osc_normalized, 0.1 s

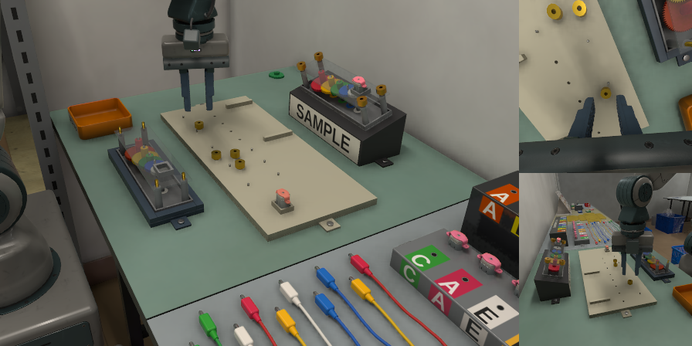R 436 116 883, 0 0 -100, -94 34 0, 28. Camera 112 -695 1275, 41 74 -53, 88 -48 1

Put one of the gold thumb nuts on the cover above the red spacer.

[0.000, 0.001, -0.026, 0.000, 0.000, 0.000, 0.49]
